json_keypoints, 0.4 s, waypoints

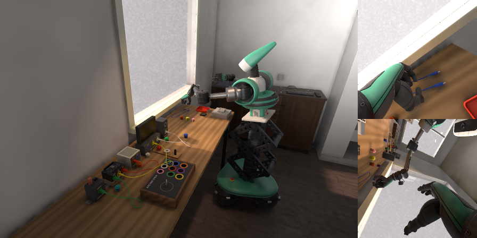R 518 -208 295, 84 52 -14, -45 83 35, 96, tips 15 -12 123, 21 106 124, 4 106 125, -13 107 122, -28 104 102. L 646 92 83, 0 -10 -99, -99 -14 1, 7, tips 18 -31 106, 18 -63 108, 6 -43 74, -10 -40 66, -22 -39 59. Base. Camera -390 1578 746, 55 -73 -41, -80 -60 0
{"right": {"points": [416.5, -269.6, 311.7, 543.6, -255.6, 274.3, 492.0, -159.8, 314.7], "thumb": [15.0, -12.1, 123.0], "index": [21.1, 105.7, 124.2], "middle": [4.0, 106.4, 125.3], "ring": [-12.5, 106.8, 121.6], "little": [-28.1, 104.4, 102.2]}, "left": {"points": [645.7, 104.2, 202.8, 632.8, 90.0, 83.6, 659.3, 93.9, 83.3], "thumb": [17.9, -31.2, 106.2], "index": [18.1, -62.9, 107.6], "middle": [6.4, -43.3, 74.0], "ring": [-10.0, -40.2, 66.2], "little": [-21.5, -39.3, 59.5]}, "base": [0.0, 0.0, 0.000]}

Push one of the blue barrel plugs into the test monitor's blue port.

{"right": {"points": [416.0, -277.6, 311.5, 543.3, -264.0, 274.2, 492.0, -168.2, 314.8], "thumb": [14.9, -12.0, 123.1], "index": [21.1, 105.6, 124.3], "middle": [3.9, 106.3, 125.3], "ring": [-12.6, 106.7, 121.6], "little": [-28.2, 104.3, 102.2]}, "left": {"points": [650.5, 95.9, 177.4, 638.6, 81.1, 58.1, 665.0, 85.0, 58.0], "thumb": [17.9, -31.1, 106.2], "index": [18.1, -63.0, 107.6], "middle": [6.4, -43.3, 74.1], "ring": [-10.0, -40.2, 66.4], "little": [-20.7, -39.6, 59.3]}, "base": [-0.1, 0.3, 0.000]}
